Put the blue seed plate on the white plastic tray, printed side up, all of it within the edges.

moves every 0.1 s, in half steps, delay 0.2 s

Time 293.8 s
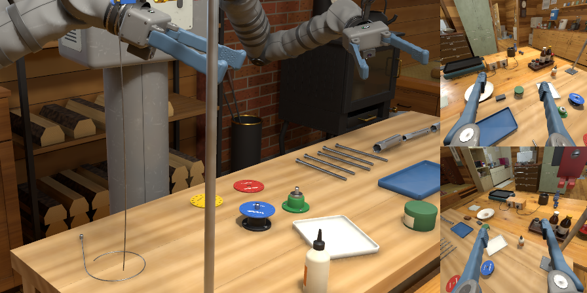C519 R508542467590536477478494403124e375554467 L596558558526526407404520479124e532571681

hold
R503516507501498503500
R507538519500494507500
R513570535501488513500
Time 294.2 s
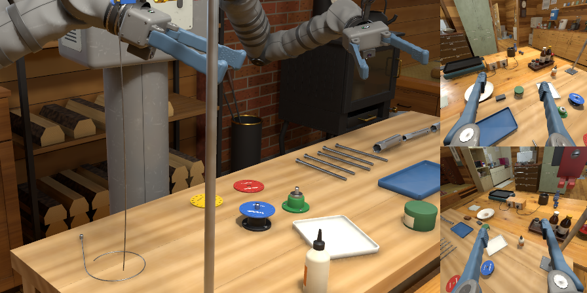C519 R508542467590536477478494403124e375554467 L596558558526526407404520479124e532571681

R517598551502484518489
R518616564503480521500e518540516
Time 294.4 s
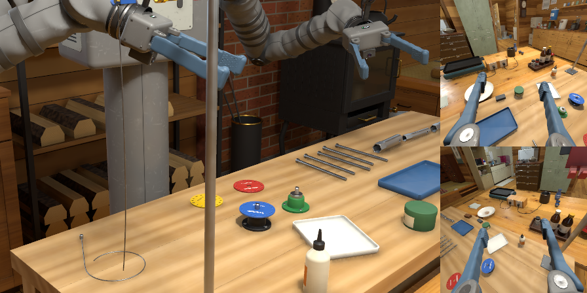C519 R509547470590539480481493402124e375556468 L596558558526526407404520479124e532571681

R517624573505478522491e521546519
R514626578505478522500
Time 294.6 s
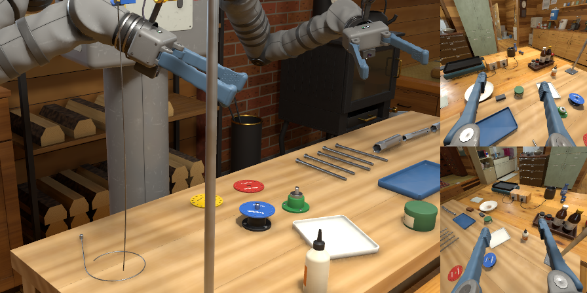C519 R510557475588545485487493401113e377559469 L596558558526526407404520479124e532571681

R513624580504478524491
R511622579504478524500
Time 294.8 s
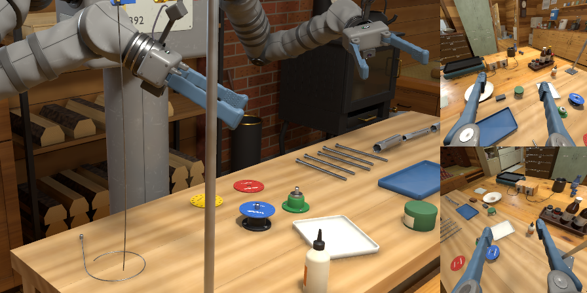C519 R512568481586550492494494400104e379563471 L596558558526526407404520479124e532571681

R511622579504478524497e535544520
R513622580504478524500
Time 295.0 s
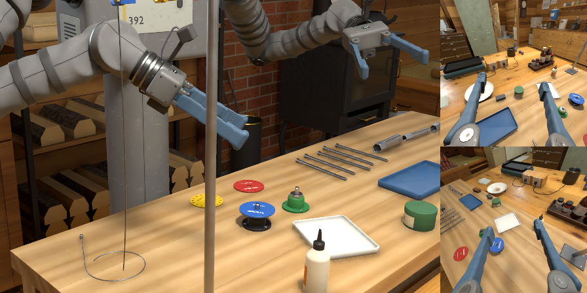C519 R513579488583556498501494400095e381566472 L596558558526526407404520479124e532571681

R515624576504478524500
R519616567503480521500
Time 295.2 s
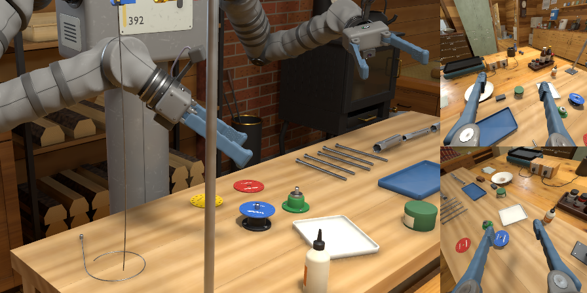C519 R514589495579562503508496400092e384571474 L596558558526526407404520479124e532571681

R520602554504484519500
R520580539502486516500e542528513
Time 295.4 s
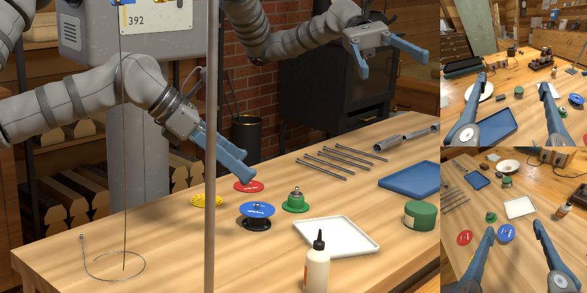C519 R515600501574567509514497401092e388574476 L596558558526526407404520479124e532571681

R518560524501490513500
R513538513
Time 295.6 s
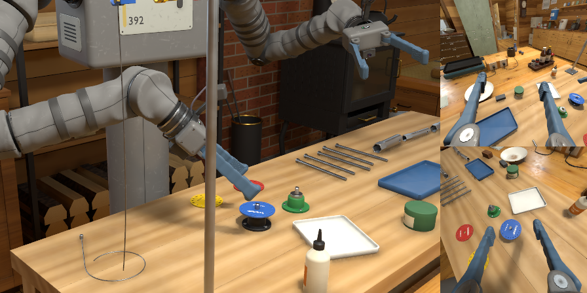C519 R517607505570570513519499402092e392576477 L596558558526526407404520479124e532571681

hold
R503506502
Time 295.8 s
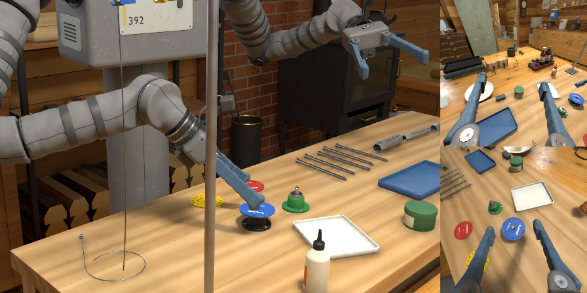C519 R519612506568572514521500402092e394578478 L596558558526526407404520479124e532571681

hold
hold
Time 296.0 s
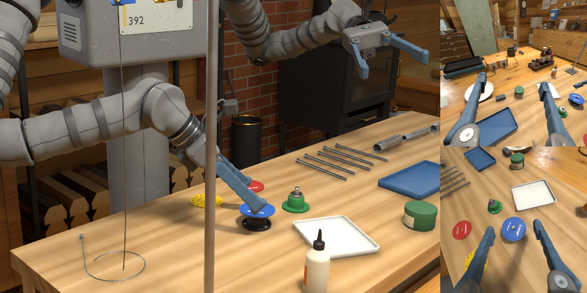C519 R519612507567572514521500402092e395578478 L596558558526526407404520479124e532571681

R503502499500500500496
R516516505
R530532510500500500490
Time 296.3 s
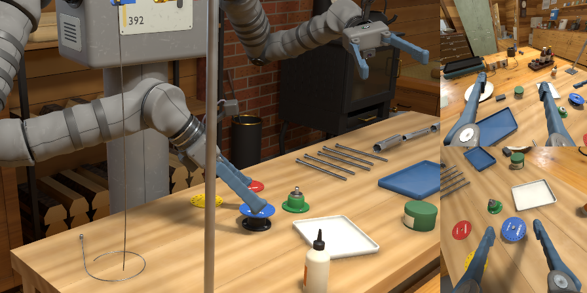C519 R519612507567572514521500402092e395578478 L596558558526526407404520479124e532571681

R530538510
R520530506
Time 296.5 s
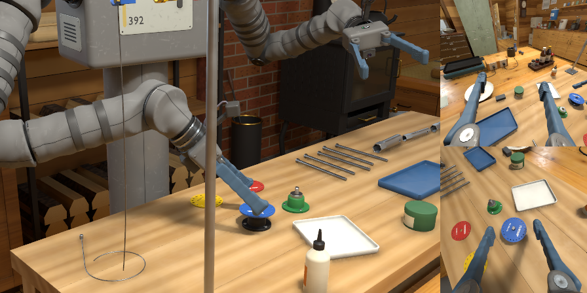C519 R521615507567573514521500402087e397580479 L596558558526526407404520479124e532571681

R508518503
hold
